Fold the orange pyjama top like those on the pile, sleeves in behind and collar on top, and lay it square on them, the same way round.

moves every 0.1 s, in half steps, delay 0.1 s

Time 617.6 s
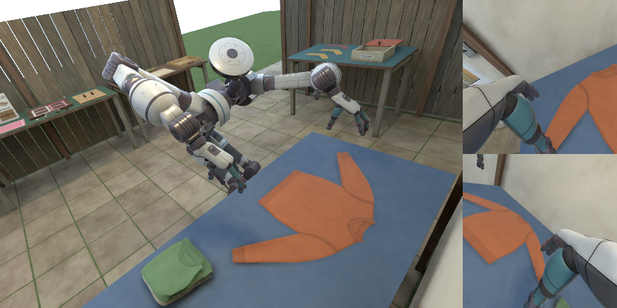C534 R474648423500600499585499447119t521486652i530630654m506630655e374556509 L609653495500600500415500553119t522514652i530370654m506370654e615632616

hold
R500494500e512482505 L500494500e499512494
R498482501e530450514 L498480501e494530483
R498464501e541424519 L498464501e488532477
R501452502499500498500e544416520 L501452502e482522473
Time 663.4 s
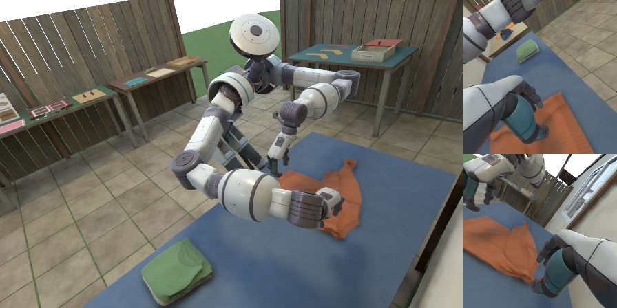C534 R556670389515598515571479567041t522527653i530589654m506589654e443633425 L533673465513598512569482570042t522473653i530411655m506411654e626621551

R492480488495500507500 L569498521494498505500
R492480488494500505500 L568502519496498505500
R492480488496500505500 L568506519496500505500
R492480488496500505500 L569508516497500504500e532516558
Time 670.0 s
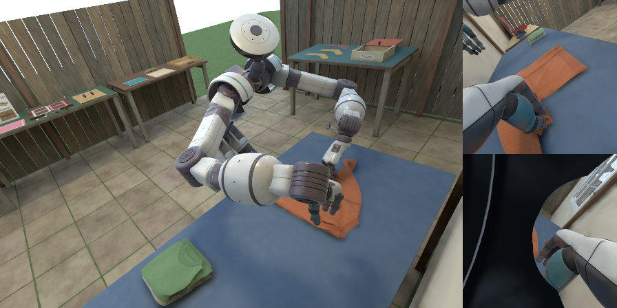C534 R549655379500600500573500568041t522527653i530589654m506589654e450628423 L590703480500600500568500573000t521455654i530435655m506434655e646652603

L500506500t501487496i500510497m500504498
Lt502476491i499518493m500507496
Lt504467487i499522490m501509494
hold
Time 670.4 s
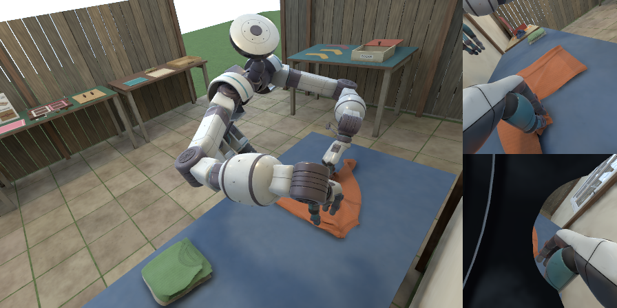C534 R549655379500600500573500568041t522527653i530589654m506589654e450628423 L590703479500600500568500573000t521454654i530436655m506438654e646652603

hold
L502506499
Lm500508496
hold
Li501523490
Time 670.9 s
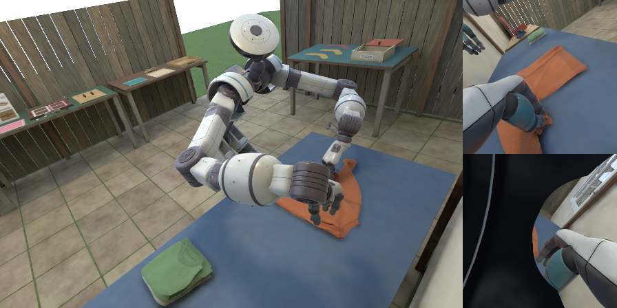C534 R549655379500600500573500568041t522527653i530589654m506589654e450628423 L590703480500600500568500573000t520453654i528436655m506438654e646652603

hold
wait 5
L500498500
L498494501498502501500
L496484500498504501500
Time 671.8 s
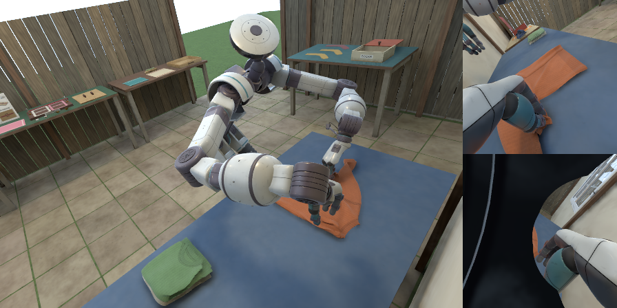C534 R549655379500600500573500568041t522527653i530589654m506589654e450628423 L590703480500600500568500573000t520453654i528436655m505438654e646652603

L493474499500504500500
L489464497500506500500
L487460496500506500500
L483456493500508500500
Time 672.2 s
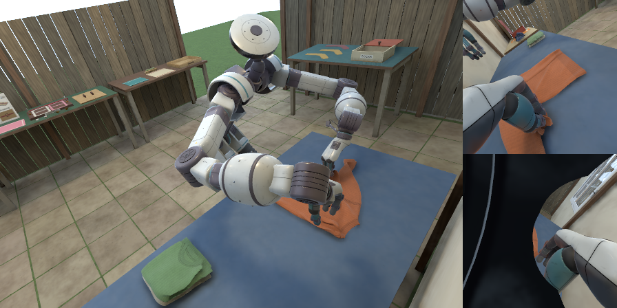C534 R549655379500600500573500568041t522527653i530589654m506589654e450628423 L589698479500600500570500571000t521453654i528436655m505439654e646650602

L478456493500510500500
L476460492500510500500e500474473
L472466489501510497500
L467470488501512497500
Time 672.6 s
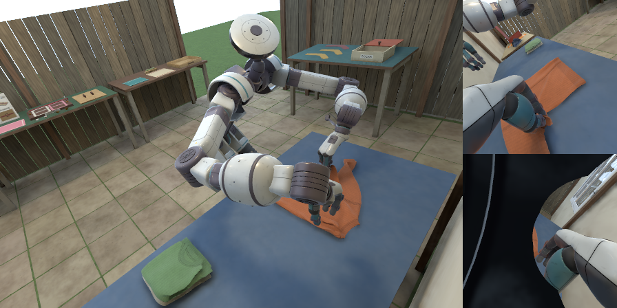C534 R549655379500600500573500568041t522527653i530589654m506589654e450628423 L584689478500600499575500566000t521453654i528436655m505439654e646646597

L461472486502514495500
L458474483502514495500
L452474482502514495500
L449478479500514496500
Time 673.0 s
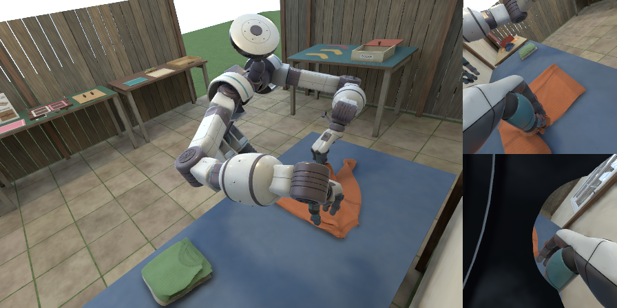C534 R549655379500600500573500568041t522527653i530589654m506589654e450628423 L576683475504600500581497559000t521453654i528436655m505439654e644641588

L449482479499514494500
L450486481499514494500e482480451
L450488481500514496500e481478449
L448496482502514495500
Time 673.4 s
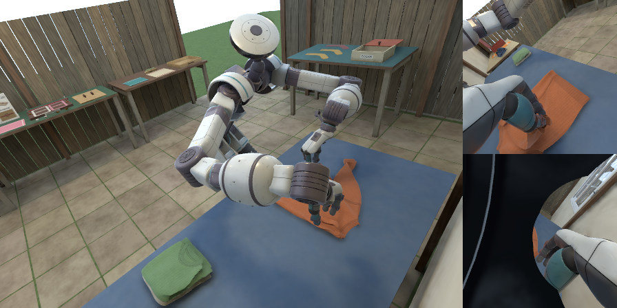C534 R549655379500600500573500568041t522527653i530589654m506589654e450628423 L566679471508600499586493550000t521453654i528436655m505439654e641638577

L451504483501514493500
L451508483501514493500
L450512485501514493500
L447516484501514493500
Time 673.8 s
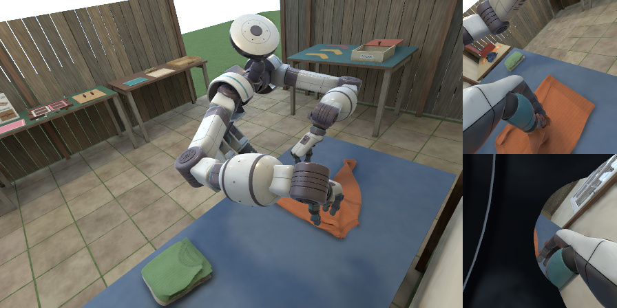C534 R549655379500600500573500568041t522527653i530589654m506589654e450628423 L555679467513599499591489541000t521453654i528436655m505439654e635635567

L450520485501514493500
L452524486501516493500
L454526485501516493500
L455526487502514495500
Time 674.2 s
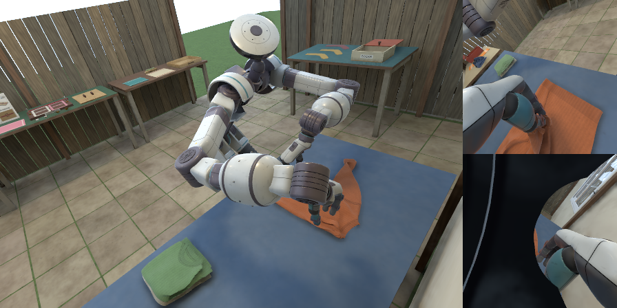C534 R549655379500600500573500568041t522527653i530589654m506589654e450628423 L545683464518598498594484530000t521453654i528436655m505439654e629635557

L459528490502512495500e471498465
L464530491499510494500
L466534490499510494500
L470538493500510496500
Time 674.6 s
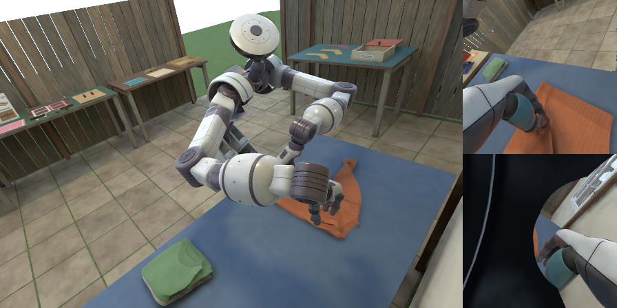C534 R549655379500600500573500568041t522527653i530589654m506589654e450628423 L536689461522597498595479521000t521453654i528436655m505439654e622636549

L475536495500508496500
L479532495501506497500
L483526497501504497500
L488520499501504497500
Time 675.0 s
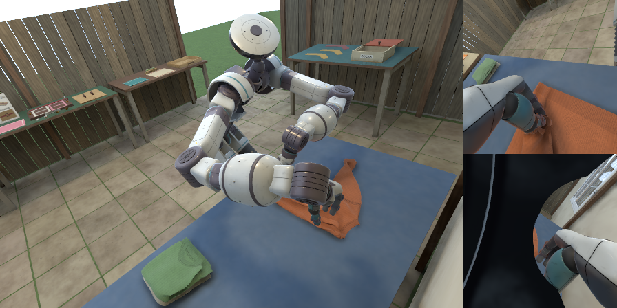C534 R549655379500600500573500568041t522527653i530589654m506589654e450628423 L531697460525597497596476515000t521453654i528436655m505439654e617639545

L493514499
L497506499
hold
hold
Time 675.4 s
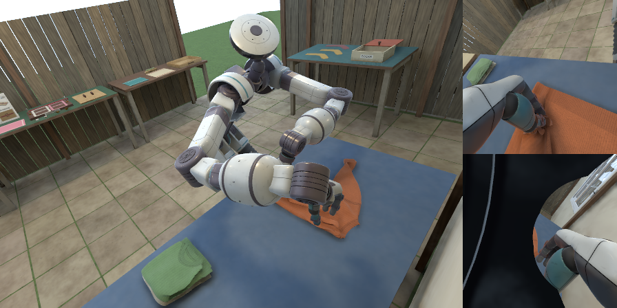C534 R549655379500600500573500568041t522527653i530589654m506589654e450628423 L529700459526596497596474513000t521453654i528436655m505439654e615640543

L500500500
L496500500
L491500500
L487500502
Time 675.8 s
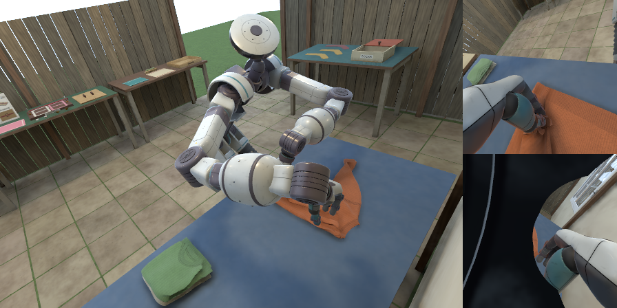C534 R549655379500600500573500568041t522527653i530589654m506589654e450628423 L528700459526596497596475513000t521453654i528436655m505439654e615640543

L481498503
L477498503e494492492
L477498503
L479500504
